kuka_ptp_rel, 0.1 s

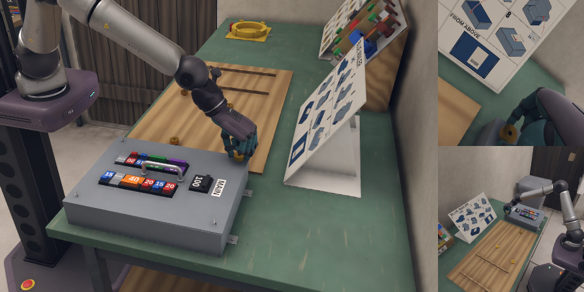R joints 34 45 30 82 -26 23 3, 681 -117 90, 0 0 -100, 100 0 0, 13, tips 17 27 124, 15 67 125, 7 44 69, -10 42 61, -21 41 56. Torso joints 670. Base. Camera 844 -919 672, -21 80 -56, 96 26 1

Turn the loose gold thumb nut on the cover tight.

GRIP(14.8)
SET_thumb({thumb_x -5.4, thumb_y 1.6, thumb_z -0.2})
SET_index({index_x 5.4, index_y -1.2, index_z 0.0})
